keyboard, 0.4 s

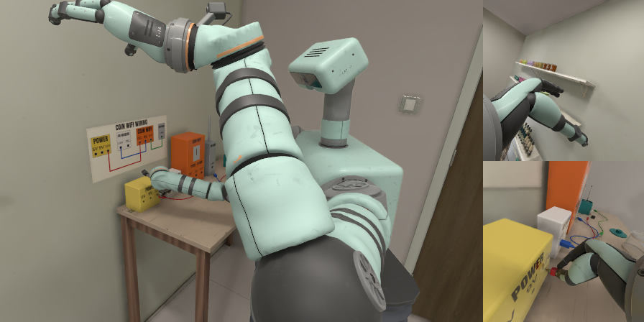R -316 584 1125, -44 85 29, 54 0 84, 0, tips 11 35 103, 14 49 105, 5 38 53. L -202 -23 423, -79 19 58, 61 38 70, 81, tips 13 10 103, 18 -89 104, 3 -89 105. Base. Camera 641, 2 33 94, 100 -7 0

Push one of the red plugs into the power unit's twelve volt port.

R> d6 s3 thumb -1 -1 0
